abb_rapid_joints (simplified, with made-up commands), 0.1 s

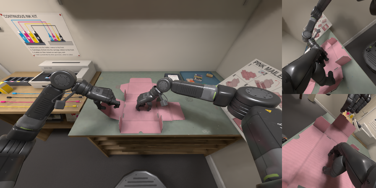R joints 90 31 -96 90 108 -50 -40, 488 -22 17, 0 0 -100, 1 100 0, 26, tips 16 18 124, 16 74 125, 6 44 73, -10 41 64, -22 39 58. L joints 53 44 -29 112 97 -87 -39, 421 147 122, 6 -14 -99, 1 99 -14, 24, tips 16 -20 106, 17 -74 107, 6 -43 74, -10 -41 66, -22 -39 60. Torso joints 219. Base. Head -1 38. Camera 133 0 509, 71 -1 -70, -1 -100 0
T_ROB_R: MoveAbsJ [90.3,31.0,-95.9,89.7,107.8,-49.8,-40.0], v10, fine, tool0;
T_ROB_R: g_MoveTo 25.9;
T_ROB_R: Set_thumb [15.7,17.9,123.8];
T_ROB_R: Set_index [15.6,74.2,124.8];
T_ROB_R: Set_middle [6.3,43.6,72.9];
T_ROB_R: Set_ring [-9.7,40.8,64.4];
T_ROB_R: Set_little [-21.6,39.4,58.3];
T_ROB_L: MoveAbsJ [53.1,44.3,-29.5,111.7,96.8,-87.1,-38.9], v10, fine, tool0;
T_ROB_L: g_MoveTo 23.7;
T_ROB_L: Set_thumb [16.1,-20.0,106.2];
T_ROB_L: Set_index [16.5,-74.0,107.3];
T_ROB_L: Set_middle [6.0,-43.2,74.2];
T_ROB_L: Set_ring [-9.8,-40.7,65.7];
T_ROB_L: Set_little [-21.7,-39.5,59.7];
Set_torso [219.4];
Set_base [0.0,0.0,0.0];
Set_head [-0.8,38.2];

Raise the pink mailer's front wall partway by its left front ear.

T_ROB_R: MoveAbsJ [89.3,31.0,-96.3,89.4,107.5,-49.3,-40.7], v80, fine, tool0;
T_ROB_R: g_MoveTo 32.5;
T_ROB_R: Set_thumb [14.7,14.5,124.8];
T_ROB_R: Set_index [15.3,80.0,125.5];
T_ROB_R: Set_middle [6.3,43.6,73.0];
T_ROB_R: Set_ring [-9.8,40.8,63.7];
T_ROB_R: Set_little [-21.2,39.5,57.7];
T_ROB_L: MoveAbsJ [48.4,45.0,-28.3,122.3,95.0,-81.7,-32.1], v500, fine, tool0;
T_ROB_L: g_MoveTo 23.3;
T_ROB_L: Set_thumb [16.0,-19.9,106.2];
T_ROB_L: Set_middle [6.0,-43.6,74.9];
T_ROB_L: Set_ring [-9.8,-40.8,65.6];
T_ROB_L: Set_little [-21.6,-39.5,59.7];
Set_base [0.1,0.0,0.0];
Set_head [-0.9,38.2];
